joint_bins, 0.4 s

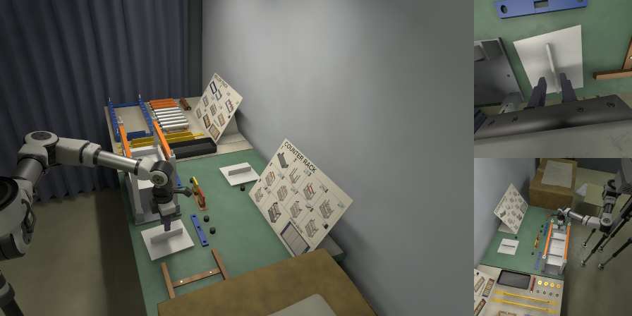R joints -87 90 102 115 94 80 -35, 620 219 80, -1 -1 -100, 12 -99 1, 27. Torso joints 679. Base. Camera 498 -611 908, 35 76 -55, 92 -38 6

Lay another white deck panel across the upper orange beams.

129 126 132 127 131 126 129 63 128 128 128 128
